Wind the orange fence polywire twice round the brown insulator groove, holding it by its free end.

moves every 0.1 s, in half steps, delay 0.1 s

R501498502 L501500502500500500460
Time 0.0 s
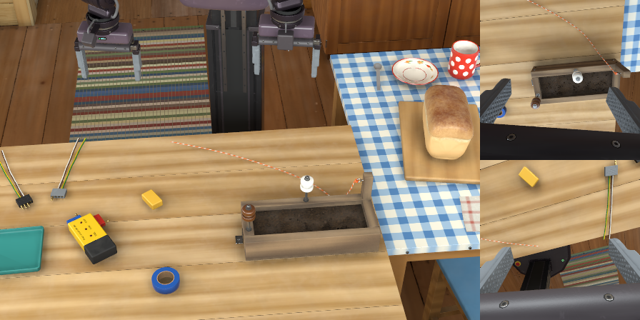C542 R423758612500600500401500511110e381675673 L519745595500600500599500489110e570666651

R489498514500504500500e498494510 L490510511500522500460
R474500533500510500500e484492532 L474528524500556500460
R463498547500514500500e473498542 L464538531500576500500
R459498549500514500500e475496545 L460540533500582500460
R460500546500514500500e479496548 L461540530498582501460
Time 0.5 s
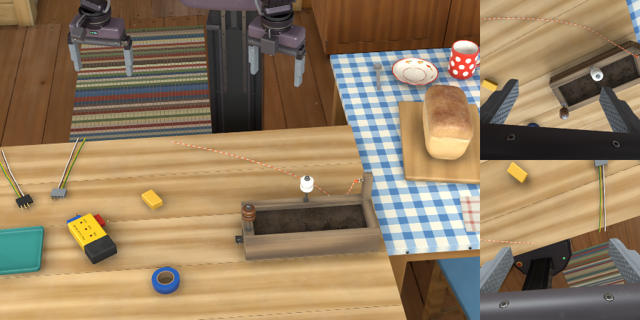C542 R415758620500600500402500520110e376674682 L512753600500600500580500441079e568666650

R462500545500516500500e483496548 L463540529498580501460e485516478
R462498545500516500500e489490550 L464540531500580500460
R464498544501514502500e494486552 L466540530500582500472
R474498535501510502500e498490537 L464540531500582500500
R489498519e502496513 L464540531501580502500
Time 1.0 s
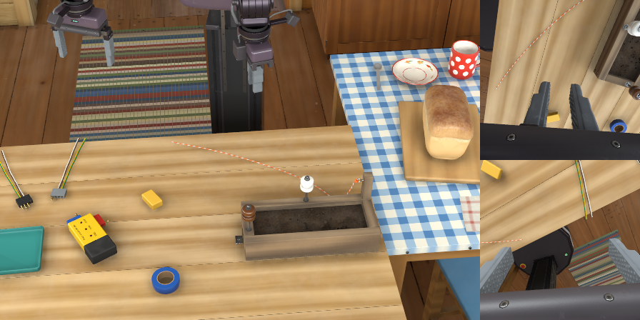C542 R406758630500600500405500532110e372672695 L502763607501600500522500402022e563667647

Re503496496 L463540529501580502500
L465542528500582500500
R504498500500500500500 L466542530500582500500
R503498501 L464540531500580500500
L462538532499580503500
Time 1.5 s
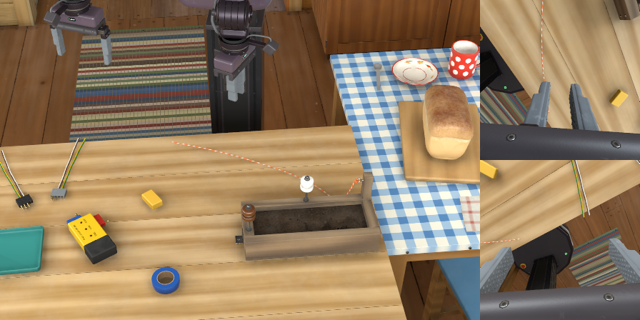C542 R405758631500600500406500533110e372672697 L490776616501600500439501421022e551668643

R502498504 L464540531499582503500e450502493
L466540530500582500500e443502497
L464540531500582500500e443506497
L463540529501582502500e443510497
L465540528500580500500e442510499
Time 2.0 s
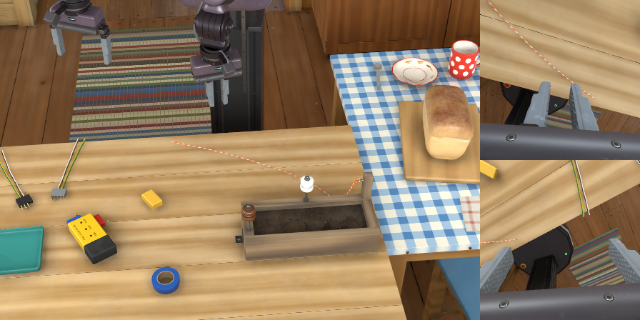C542 R405758631500600500406500533110e372672697 L480787623500600500402500481022e539668641

L466540530498580501500e441512502
L464540531499582503500e448520494
L464540531501582502500e459534484
L464540531500580500500e469550473
L465540528500580500500e477562467
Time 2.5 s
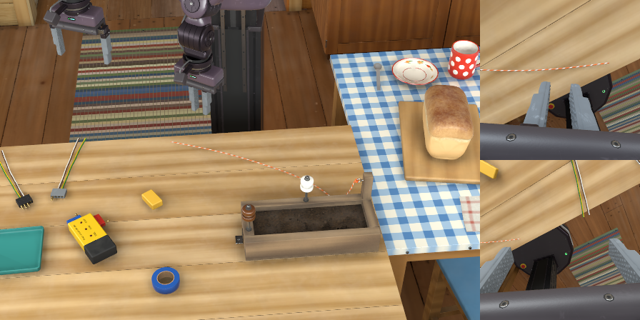C542 R405758631500600500406500533110e372672697 L469799631500600500417500556022e524673640

L465540528500582500500e480566468
L466540530500582500500e477570471
L466540530499582503500e477572476
L468544526499582503500e478570482
L476546523500582500500e475564490
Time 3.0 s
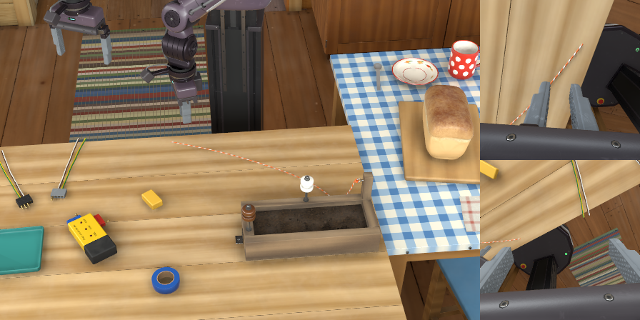C542 R405758631500600500406500533110e372672697 L459811638500600500482500598022e518692632

L480550519500568500500e478570491
L485558514500546500500e486576489
L491560509500526500500e488576494
L496558506e497574495
Re502498495 L500542504e505556496
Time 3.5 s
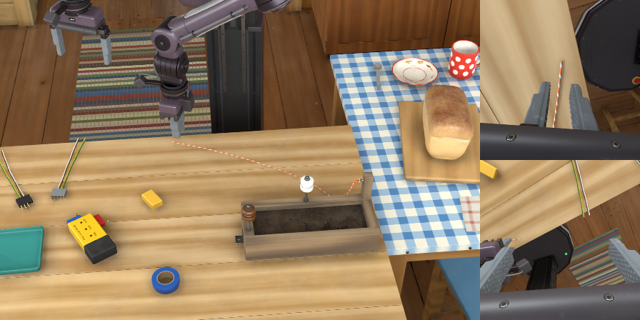C542 R405758631500600500406500533110e372672697 L454827642501600500528499596022e513711629

Le502524499
L503502501498500501500
hold
hold
hold
hold
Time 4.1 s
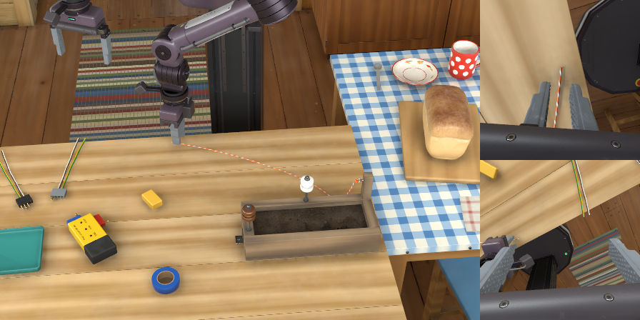C542 R405758631500600500406500533110e372672697 L454830642500600500528500596022e513719629

R504496503 L504496503
hold
L504498503
hold
R504498503
L503500501500500500487
L503504501
L502508499
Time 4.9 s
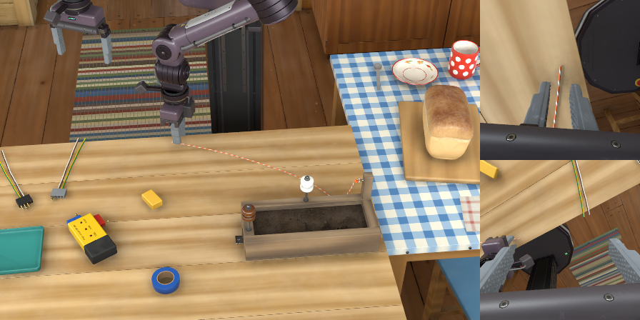C542 R405758631500600500406500533110e372672697 L454830642500600500528500596022e513718629

L502510499501502502500e504518498
L502510499e510518497
L503510501e506518499
L501508502e504518500
L502510504e504522500
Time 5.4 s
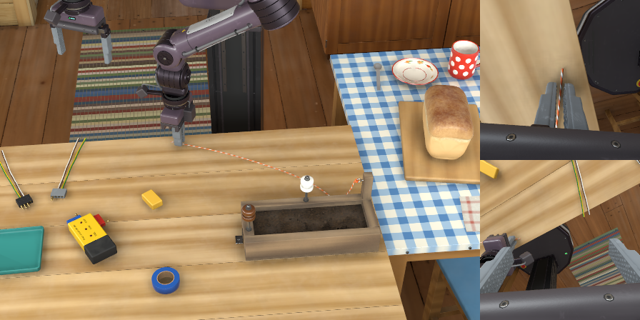C542 R405757631500600500406500533110e372672697 L454833642500600500529500596008e515723628

L501510502e503522501
L501498502e498498501
hold
R501500502 L503500501
hold
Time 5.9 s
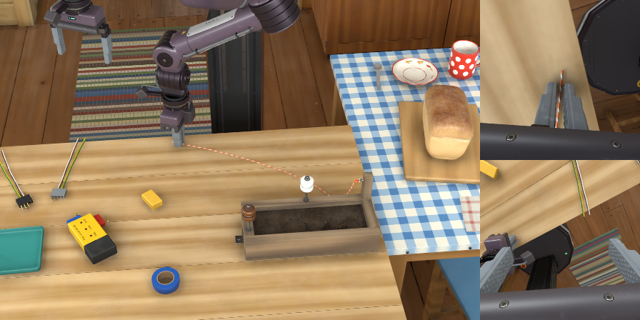C542 R405758631500600500406500533110e372672697 L454834642500600500529500596008e515724628

hold
hold
hold
L501500502e504514500
hold
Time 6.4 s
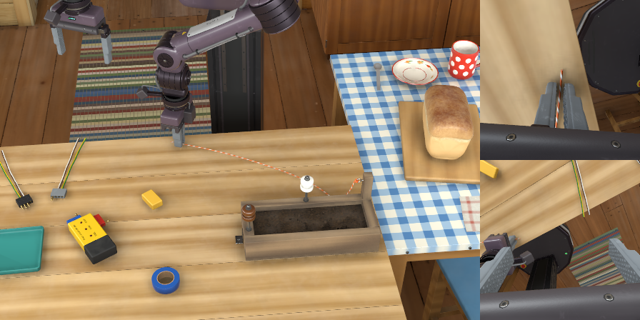C542 R405758631500600500406500533110e372672697 L454834642500600500529500596008e515724628

hold
hold
L501502502500500500497
hold
hold
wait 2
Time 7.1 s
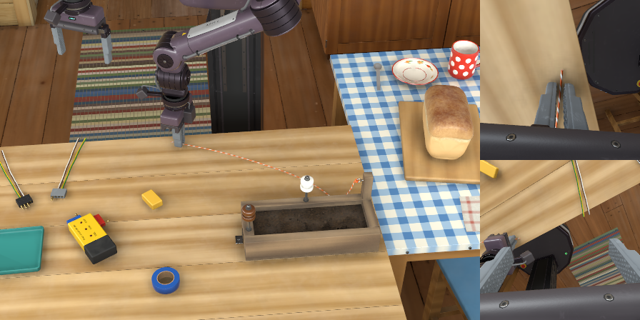C542 R405758631500600500406500533110e372672697 L454834642500600500529500596008e516726628

hold
hold
hold
L503486501500500500496
L503470501
L501454497499498503500
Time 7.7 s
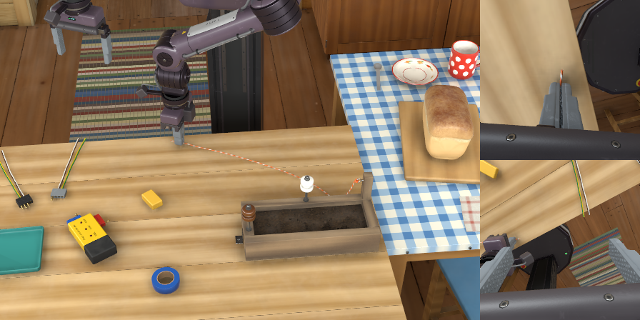C542 R405758631500600500406500533110e372672697 L454832642500600500529500596001e516725628

L500442496497494504500
L498430481493488508500
L494420465491482513500
L493412452490478516500
L490410447490476516500
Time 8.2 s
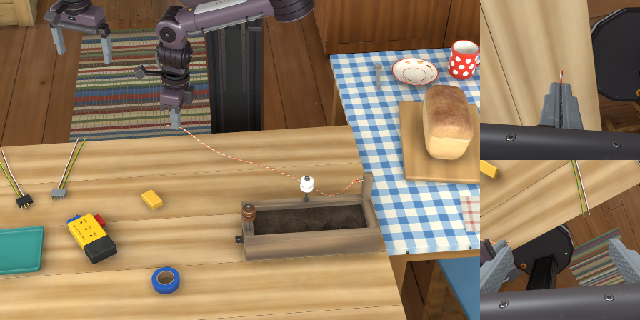C542 R405758631500600500406500533110e372672697 L453813636492600494518507598001e523715626

L489408445491476518500
L489406445491478518500
L491406444488478517500
L491408444488476517500
L491408444491476518500
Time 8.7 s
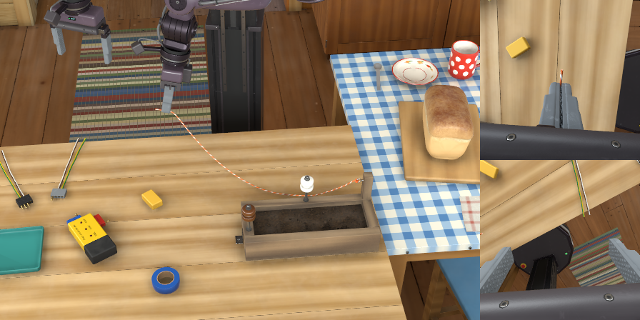C542 R405758631500600500406500533110e372672697 L450787619479596481493518598001e534703625

L490406443492478520500
L490406443490478520500
L491406444490478520500
L491404444488478521500
L491404444486478522500
